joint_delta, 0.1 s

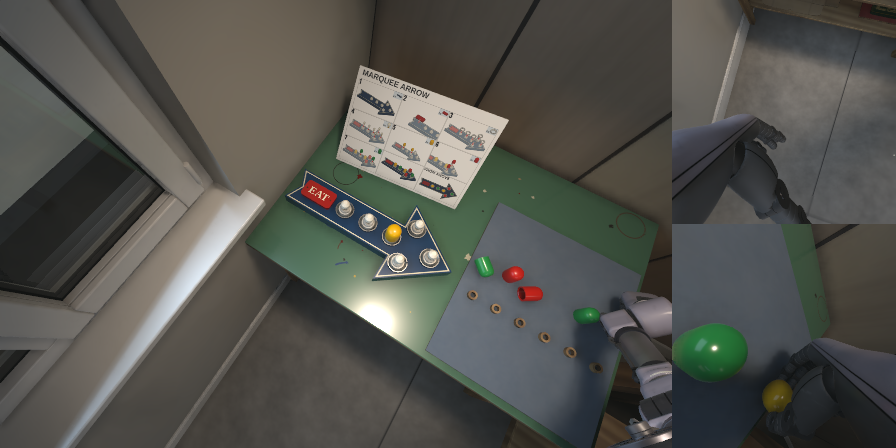R joints -20 44 41 14 -25 28, 69 -792 834, -53 -25 -81, 72 -64 -27, 36, tips 15 20 125, 23 71 126, 5 71 126, -11 40 66, -27 37 60. L joints -34 0 51 6 -32 0, -168 256 660, -79 -9 -61, -61 -3 79, 96, tips 15 12 123, 26 -105 124, 5 -106 125, -16 -106 122, -40 -102 103. Torso joints 646. Base. Camera 214 -15 1733, 35 -10 -93, -27 -96 0

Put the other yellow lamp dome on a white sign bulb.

R500500500500500500483t503531490i499488496m500489494r500500497l500500498 L500500501500499500500t500500500i500500500m500500500 B500500500
